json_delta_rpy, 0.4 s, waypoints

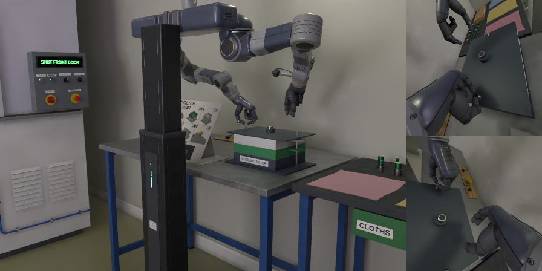R 376 -253 1088, 0 0 -100, 66 76 0, 52, tips 15 13 124, 23 80 126, 7 80 125, -10 41 66, -22 40 59. L 320 -52 1020, 0 0 -100, -58 82 0, 3, tips 18 -33 107, 19 -59 108, 6 -44 68, -10 -42 60, -21 -41 55. Base. Camera -962 -1181 1270, 66 73 -17, 74 -67 -1

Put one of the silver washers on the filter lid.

{"right": {"position": {"x": -0.1, "y": 0.1, "z": 0.1}, "thumb": {"thumb_x": 0.1, "thumb_y": 0.6, "thumb_z": -0.1}, "index": {"index_x": 0.0, "index_y": -0.3, "index_z": 0.0}, "middle": {"middle_x": 0.0, "middle_y": 0.1, "middle_z": 0.0}, "ring": {"ring_x": 0.0, "ring_y": 0.1, "ring_z": -0.8}, "little": {"little_x": 0.4, "little_y": 0.1, "little_z": -0.6}}, "left": {"position": {"x": 0.1, "y": 0.3, "z": -3.0}, "grip": 0.00, "thumb": {"thumb_x": 0.1, "thumb_y": -2.2, "thumb_z": -1.2}, "index": {"index_x": 0.6, "index_y": 3.7, "index_z": -1.9}, "middle": {"middle_x": 0.0, "middle_y": -0.1, "middle_z": -0.6}, "ring": {"ring_x": -0.1, "ring_y": 0.0, "ring_z": 0.0}, "little": {"little_x": 0.5, "little_y": 0.0, "little_z": 0.1}}, "base": {"forward": 0.0, "left": -0.1, "turn_left": 0.0}}
